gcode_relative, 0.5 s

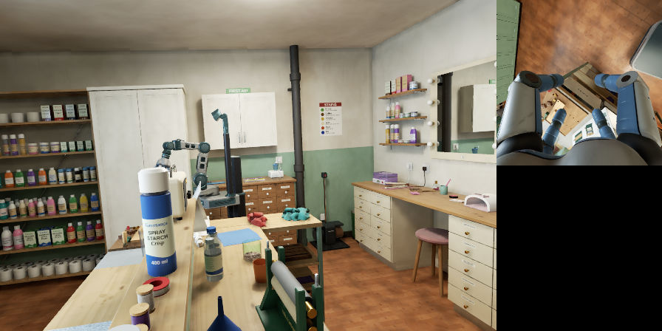R 501 162 288, 35 13 -93, -84 49 -24, 80, tips 0 -49 157, 50 0 158, 0 49 157, -49 0 158. Base. Camera 740 2410 564, -40 -91 -10, -91 41 -6

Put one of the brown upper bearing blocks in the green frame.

G91 G1 X0.0 Y0.0 Z0.0 A0.0 B0.0 C0.0 S80.2
M100 (base) 149.2 12.7 10.0
